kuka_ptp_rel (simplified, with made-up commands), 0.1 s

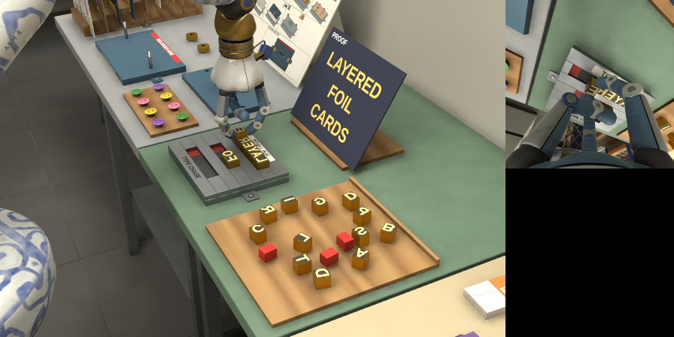R joints -4 51 -12 70 14 60 103, 638 -17 43, 0 4 -100, -40 -92 -3, 29, tips 0 28 103, 17 10 147, -17 9 146. Torso joints 540. Base. Camera -186 -798 689, 62 56 -54, 65 -76 -4

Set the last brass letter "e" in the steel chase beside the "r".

PTP_REL {A1 -0.04, A2 0.37, A3 0.03, A4 -0.10, A5 0.05, A6 -0.27, A7 0.04}
GRIP(13.7)
